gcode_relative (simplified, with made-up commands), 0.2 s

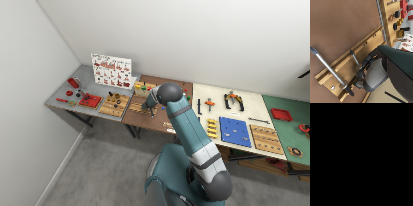R 426 451 11, 49 -22 -84, -18 92 -34, 7, tips 18 31 107, 18 63 108, 6 43 74. Base. Head 25 58. Camera 3 202 859, 49 22 -84, 42 -91 0

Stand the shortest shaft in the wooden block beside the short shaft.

G91 G1 X0.0 Y0.0 Z0.0 A0.0 B0.0 C0.0 S0.6
M100 (thumb) 0.1 4.8 -0.2
M100 (index) 1.1 -4.9 -0.1
